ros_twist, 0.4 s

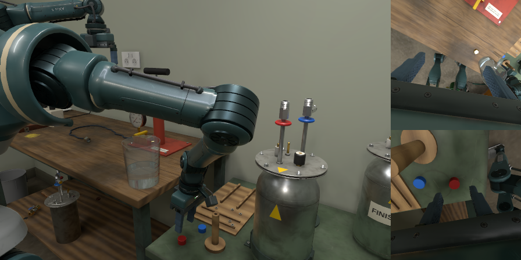R 295 -368 741, 3 15 -99, -97 26 1, 51. L 484 27 1175, 0 0 -100, 0 -100 0, 110. Base. Camera -317 -609 1231, 91 31 -29, 32 -95 0

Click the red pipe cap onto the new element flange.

right_twist: {linear: {x: -0.004, y: 0.022, z: -0.078}, angular: {x: 0.19, y: -0.04, z: -0.03}}
right_gripper: {position: 0.051}
left_twist: {linear: {x: 0.000, y: 0.000, z: 0.000}, angular: {x: 0.00, y: 0.00, z: 0.00}}
left_gripper: {position: 0.110}
cmd_vel: {linear: {x: 0.000, y: 0.000}, angular: {z: 0.000}}
